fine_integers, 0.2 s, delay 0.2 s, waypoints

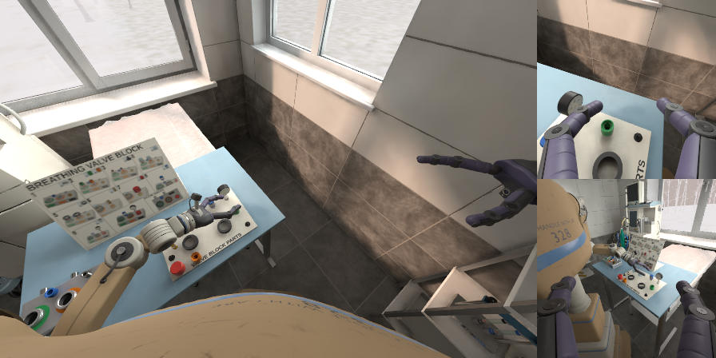R 301 -305 469, -1 98 -19, 99 -2 -12, 126, tips 0 -74 146, 0 74 147. L 414 173 171, 73 -54 -42, -52 -84 18, 70, tips 0 48 146, 0 -39 147. Base. Camera 88 3 728, 62 4 -78, 7 -100 0
30093,-30505,46932,-14084,-12512,-10248,12610,0,-7438,14612,0,7363,14674,41382,17341,17119,22747,-5054,13633,6956,0,4752,14647,0,-3864,14691,0,0,0

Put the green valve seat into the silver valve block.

30156,-30466,46944,-14081,-12527,-10255,12610,0,-7436,14613,0,7361,14675,44149,17477,11785,25477,-5402,12201,5456,0,3954,14647,0,-3091,14689,23,-30,-5
